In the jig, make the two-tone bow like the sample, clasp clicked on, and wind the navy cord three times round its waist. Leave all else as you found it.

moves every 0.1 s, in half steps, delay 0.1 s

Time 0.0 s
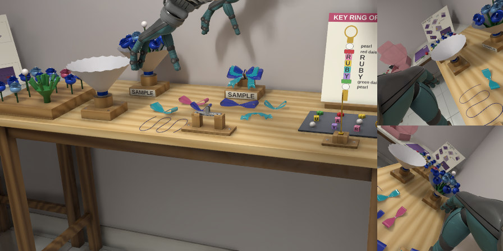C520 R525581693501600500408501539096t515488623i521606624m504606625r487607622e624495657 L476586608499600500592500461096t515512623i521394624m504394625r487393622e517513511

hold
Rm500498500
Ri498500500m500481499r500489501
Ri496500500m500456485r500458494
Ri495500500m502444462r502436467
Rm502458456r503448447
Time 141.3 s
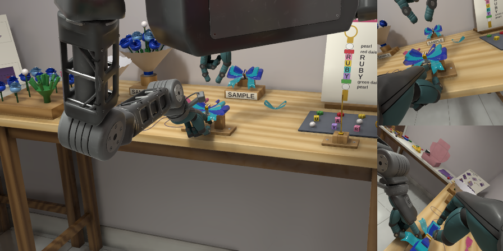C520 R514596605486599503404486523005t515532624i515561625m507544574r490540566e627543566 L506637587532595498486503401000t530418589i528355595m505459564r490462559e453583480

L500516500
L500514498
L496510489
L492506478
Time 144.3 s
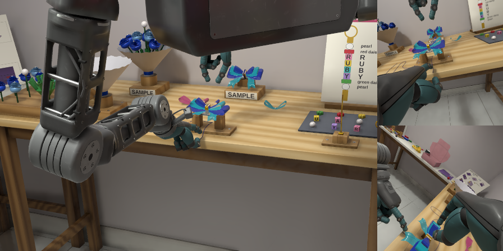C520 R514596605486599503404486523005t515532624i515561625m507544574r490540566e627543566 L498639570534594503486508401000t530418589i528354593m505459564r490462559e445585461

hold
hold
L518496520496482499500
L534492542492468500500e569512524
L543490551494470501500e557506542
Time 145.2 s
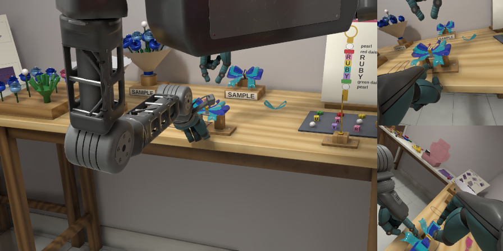C520 R514597605486599503404486523005t515532624i515561625m507544574r490540566e627544566 L507638582533594505507503400000t530418589i528354593m505459564r490462559e459586471

hold
hold
hold
L500506500
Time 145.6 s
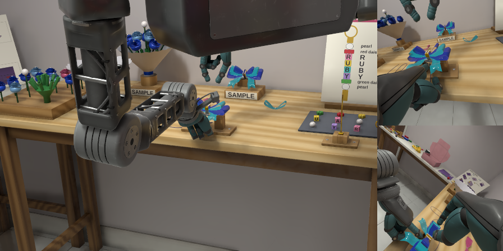C520 R514596605486599503404486523005t515532624i515561625m507544574r490540566e627543566 L508638586532594505507503400000t530418589i528354593m505459564r490462559e461586475

L500514502
L500516500
L500514498
L496510487
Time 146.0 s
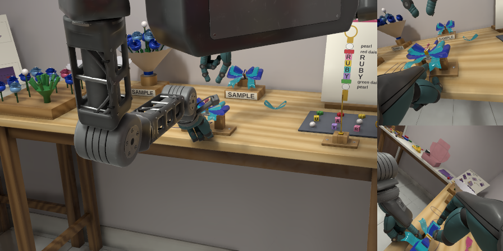C520 R514596605486599503404486523005t515532624i515561625m507544574r490540566e627543566 L508640586532594505507503400000t530418589i528354593m505459564r490462559e461586475

L493508476
L490506469
L490504467
L491506474i499502503
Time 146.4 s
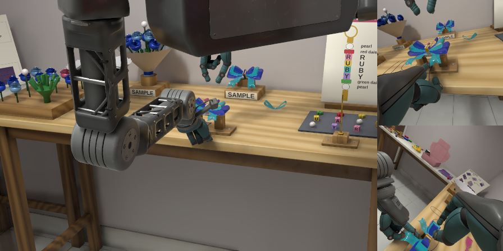C520 R514596605486599503404486523005t515532624i515561625m507544574r490540566e627543566 L507641583532594506507504400000t530418589i529352591m505459564r490462559e460586471

L494508480
L495512485
L495514487i499502503
L492514480
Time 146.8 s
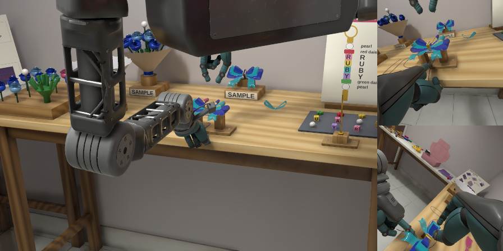C520 R514596605486599503404486523005t515532624i515561625m507544574r490540566e627543566 L506641579533594507507504400000t530418589i530351589m505459564r490462559e459587467

L488512469
L485508462
L488500469
L492502480
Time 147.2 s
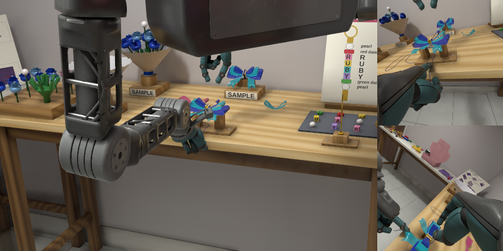C520 R514597605486599503404486523005t515532624i515561625m507544574r490540566e627543566 L504643573532594506507504400000t530418589i530352590m505459564r490462559e457587462

hold
hold
hold
hold
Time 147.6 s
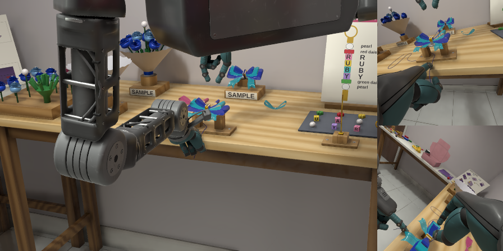C520 R514596605486599503404486523005t515532624i515561625m507544574r490540566e627543566 L503643571532594506507504400000t530418589i530352590m505459564r490462559e456587459

Rt500496500i500504500 L495486493
L489468482
L468462457
L444466434
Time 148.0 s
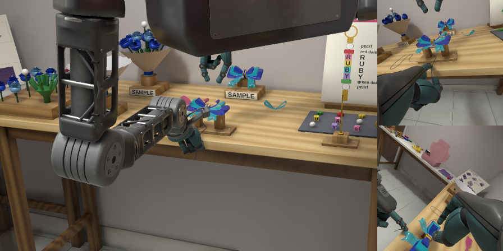C520 R514596605486599503404486523009t515530624i516564625m507544574r490540566e627543566 L502640569532594506507503400000t530418589i529353592m505459564r490462559e455587457

L422472431496506501500
R495504495 L411474445493514503500
R477518473 L402474460491518504500
R456536446 L397476465489520504500
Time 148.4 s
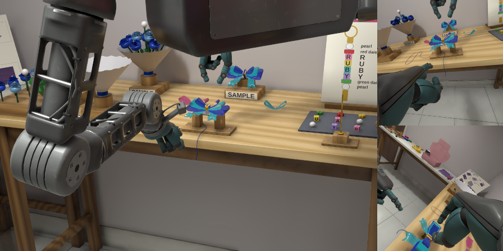C520 R514597605486599503404486523011t515529624i516565625m507544574r490540566e627544566 L487634556531595502503501400000t530418589i529353593m505459564r490462559e440582446

R445546430 L395478463487520504500
R444548432 L403480466489520502500
R456550446509500498500 L441486480494512501500
R469558461518500493500 L481494494
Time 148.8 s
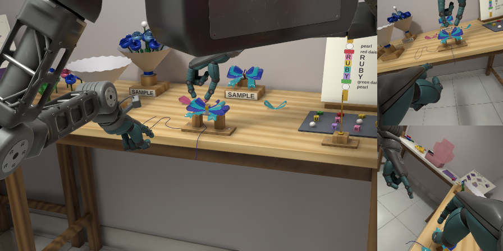C520 R503606592486599503404486523011t515529624i516565625m507544574r490540566e620554563 L465629547528595490488493401000t530418589i529353593m505459564r490462559e419571443

R484566476527500487500
R492570488534500484500
R493570495538500485500
R497568495536500485500
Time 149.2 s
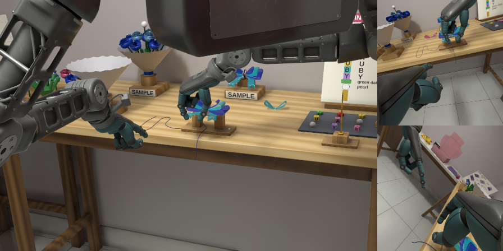C520 R499619587494598521403490521011t515529624i516565625m507544574r490540566e614565557 L463628547528595488487492401000t530418589i528353593m505459564r490462559e417569443

R499542496522500490500
R500514500
hold
hold
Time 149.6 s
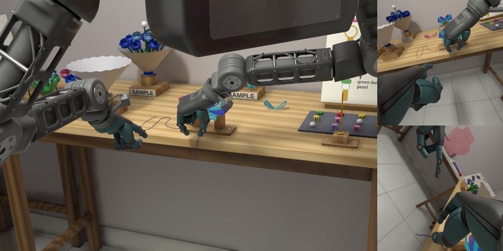C520 R498628586501593537402493519011t515529624i516565625m507544574r490540566e610570551 L463628547528595488487492401000t530418589i528353593m505459564r490462559e417569443

hold
R497522495518512489500
R495542495537526479500
R492550488542530476500
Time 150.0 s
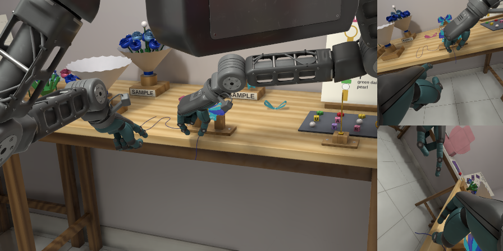C520 R499630587505591542403495522011t515529624i516565625m507544574r490540566e608573549 L463628547528595489487492401000t530418589i528353593m505459564r490462559e417570443

R495542495539526479500
R504528511525514487500
R509516518
R507508516
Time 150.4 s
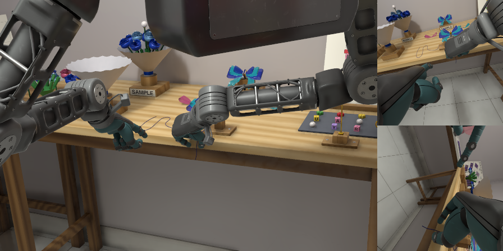C520 R499638587526576560408501538011t515529624i516565625m507544574r490540566e597581537 L462628546528595488487492401000t530418589i528353593m505459564r490462559e417570443

hold
hold
hold
Rt500505500i500496500
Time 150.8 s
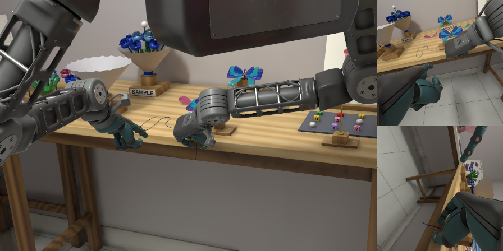C520 R500639589526575561408501538011t515529624i516565625m507544574r490540566e597581538 L463628547528595488487492401000t530418589i528353593m505459564r490462559e417570443

hold
Ri500496500
Rt500504500i500496500
Rt500503500i500496500
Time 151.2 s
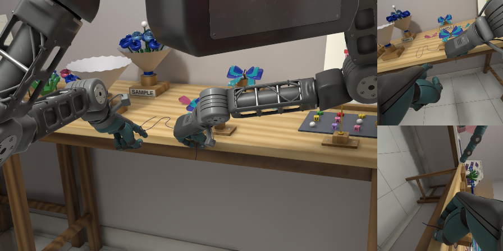C520 R500639589526575561408501538005t515533624i516561625m507544574r490540566e597581538 L463628547528595488487492401000t530418589i528353593m505459564r490462559e417570443

Rt500503500i501495500
Rt500504500i501495500
Ri501495500
Rt500504500i501495500
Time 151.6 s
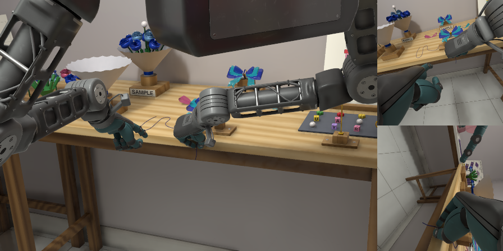C520 R500639589526575561408501538000t515536624i516557625m507544574r490540566e597581538 L463628547528595488487492401000t530418589i528353593m505459564r490462559e417570443

Rt500504500i500496500
Ri500495499
Rt500505500i501494498
Rt500506500
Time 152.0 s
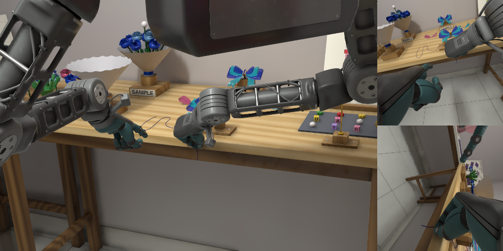C520 R500639589526575561408501538000t515540625i517552626m507544574r490540566e597581538 L463628547528595488487492401000t530418589i528353593m505459564r490462559e417570443

hold
Rt500506499i499500500
Rt500506497i500495498m500500498r500500499
Rm500500497r500500497
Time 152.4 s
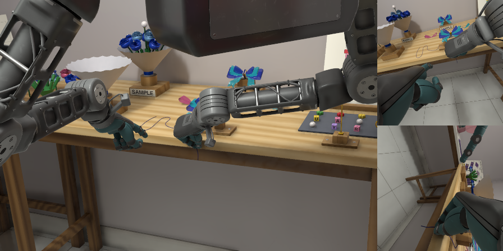C520 R500639589526575561408501538000t515542626i517552626m507544574r490540566e597581538 L463628547528595488487492401000t530418589i528353593m505459564r490462559e417570443

Rt501507498i502492498m500500497
Ri501493498m500500497r500500497
Rm500500497r500501498
Rr500501498
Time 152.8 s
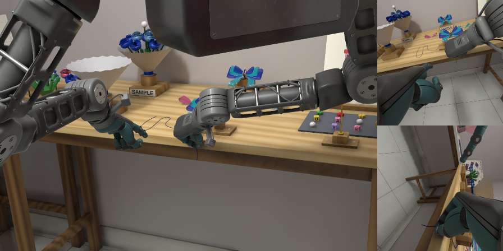C520 R500639589526575561408501538000t515542625i517552626m507544571r490540563e597581538 L463628547528595488487492401000t530418589i528353593m505459564r490462559e417570443

hold
hold
R495490487r500500499
R491476476498500502500e502498500
R496458481484490509500
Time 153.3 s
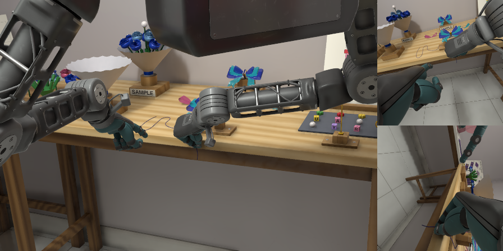C520 R500639589526575561408501538000t514542625i517551626m507544569r490541561e597581537 L463628547528595488487492401000t530418589i528353593m505459564r490462559e417570443

R505440497470480516500
R513432505461472523500m500500499
R510436500459472522500
R505460497473482515500
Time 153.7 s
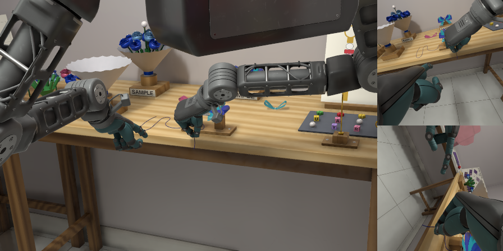C520 R499628585511587548404497526000t514542625i517551626m507544569r490541560e607575545 L463628547528595489487492401000t530418589i528353593m505459564r490462559e417569443

R500484498
hold
hold
hold
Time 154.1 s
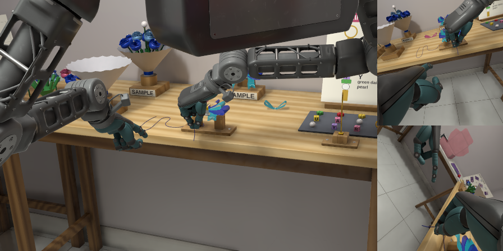C520 R499622585501593537402494519000t514542625i517551626m507544568r490541560e612570550 L463628547528595488487492401000t530418589i528353593m505459564r490462559e417569443

hold
hold
hold
R504470493475500511500
R507440485451500521500
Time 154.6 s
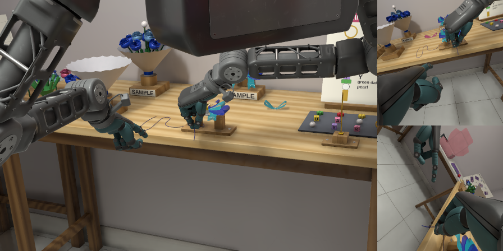C520 R499623585501593537402494519000t514542625i517551626m507544568r490541560e612570550 L463628547528595488487492401000t530418589i528353593m505459564r490462559e417569443

R511426484440500525500
R510428482440500527500
R508428479440500527500
R508428481440500527500
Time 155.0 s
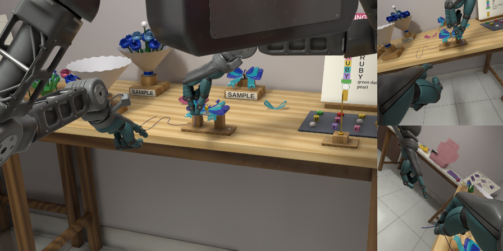C520 R500609580485599499404485524000t514542625i517551626m507544568r490541560e620560557 L463628547528595489487492401000t530418589i528353593m505459564r490462559e417569443

R509426487442500525500
R509422494447500522500
R508410500466500516500
R509400508
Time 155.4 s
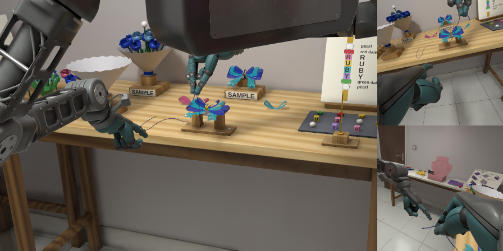C520 R502593575468586460407480531000t514542625i517551626m507544568r490541560e625551561 L463628547528595489487492401000t530418589i528353593m505459564r490462559e417569443

R509394516
R510392520498498500500
R510390520
R510392522
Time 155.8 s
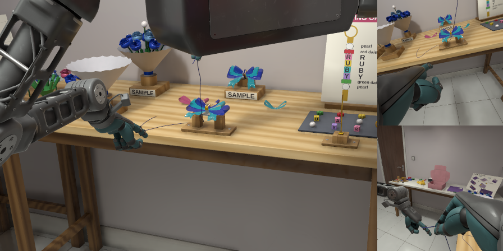C520 R504570578466583456408479532000t514542625i517551626m507544568r490541560e628544565 L463628547528595489487492401000t530418589i528353593m505459564r490462559e417569443

R510400531
R512412543500500500500
R516434564
R522456584
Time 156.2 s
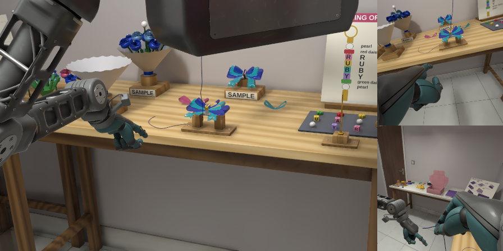C520 R506549585466583455408479532000t514542625i517551626m507544568r490541560e627538570 L463628547528595489487492401000t530418589i528353593m505459564r490462559e417569443

R525474599
R523484607
R519496608
R515506607
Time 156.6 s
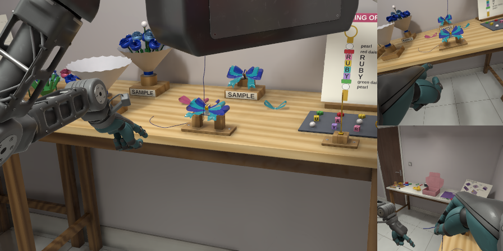C520 R511542605466582455408479532000t514542625i517551626m507544568r490541560e621538575 L463628547528595489487492401000t530418589i528353593m505459564r490462559e417569443

R511522606
R505532607
R503540605e440496533
R504544603502502498500
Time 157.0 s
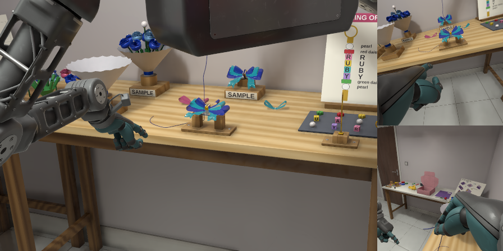C520 R513545628466582455408479532000t514542625i517551626m507544568r490541560e610540581 L463628547528595489487492401000t530418589i528353593m505459564r490462559e417569443

R509552596507504495500
R514562584512506492500
R522574574519508487500
R525582566523508486500
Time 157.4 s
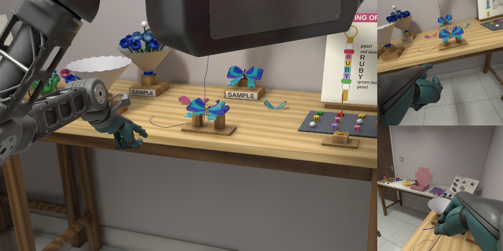C520 R515556648467585458408480532000t514542625i517551626m507544568r490541560e598538587 L463628547528595489487492401000t530418589i528353593m505459564r490462559e417570443

R521586557523508486500
R509588547521508488500
R491590527514506493500 L498500500
R472594507
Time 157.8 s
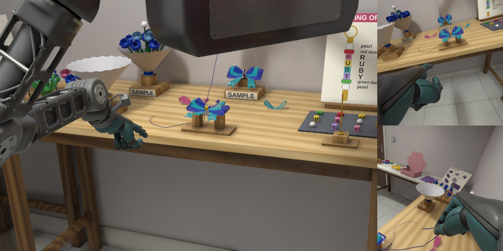C520 R519575661473593474408483535000t514542625i517551626m507544568r490541560e593539587 L463628547528595488487492401000t530418589i528353593m505459564r490462559e417570443

R457598491
R448598483 L506502501
R449596480 L542512515507500497500
R458594477e459520490 L582524527513500495500
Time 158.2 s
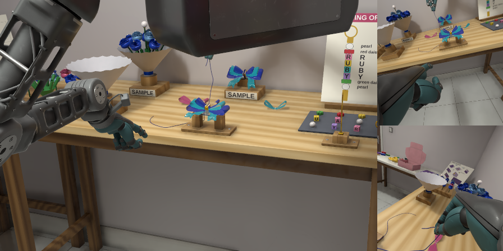C520 R511595661474594476408484535000t514542625i517551626m507544568r490541560e584545586 L463628547528595488487492401000t530418589i528353593m505459564r490462559e417570443

R486588469e491528484 L602530531518500491500
R517578456 L602530533518500491500
R542564441493498503500 L584528537513500495500
R559548432486496507500 L568522546509500496500
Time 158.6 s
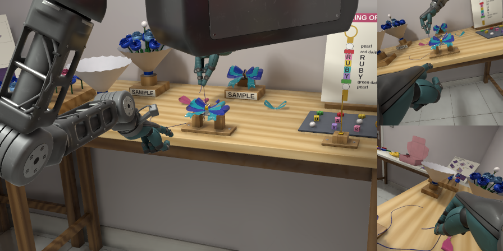C520 R508614654474594476408484535000t514542625i517551626m507544568r490541560e581552582 L482634554533594499486504401000t530418589i528353593m505459564r490462559e430578446

R563530429474490515500 L548516557
R556518426467488522500 L535514560
R521510427476492516500 L529512561
R489508433489496506500 L527510557
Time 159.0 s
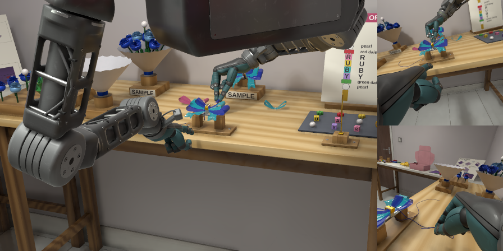C520 R520621638467586460408480533000t514542625i517551626m507544568r490541560e592559574 L494638565535594503486508401000t530418589i528353593m505459564r490462559e440583456

R482502458 L518506534
R493500486
hold
hold
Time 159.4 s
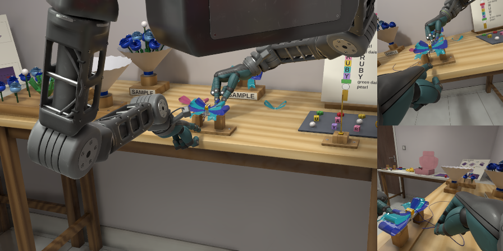C520 R518622628466583455408479532000t514542626i517551626m507544568r490541560e597562570 L498639573535594503486508401000t530418589i528353593m505459564r490462559e444584464

hold
R494516489512516492500
R490528478523532488500
R491524465520526492500e561506459
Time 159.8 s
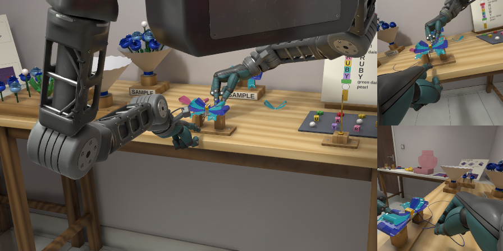C520 R517623628466585459409480536000t514542625i517551626m507544568r490541560e600563568 L497639573535594503486508401000t530418589i528353593m505459564r490462559e444584464

R488510469511514496500
R485504474
R487504473
R489504471
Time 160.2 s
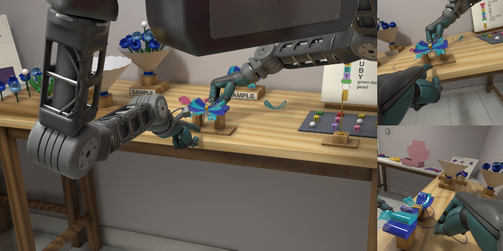C520 R515627622465590472413480545000t514542625i517551626m507544568r490541560e609564562 L497639573535594503486508401000t530418589i528353593m505459564r490462559e444584464

R489504473
R490506480
R495510485
R498508491
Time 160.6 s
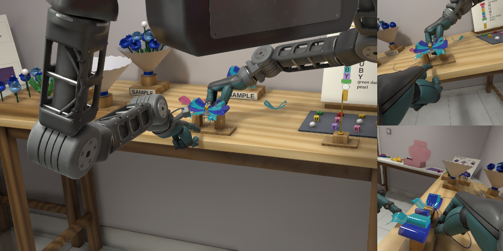C520 R512628617465590472413480545000t514542625i517551626m507544568r490541560e610565560 L497639573535594503486508401000t530418589i528353593m505459564r490462559e444584464

R498504498
hold
hold
L513494517495500503500
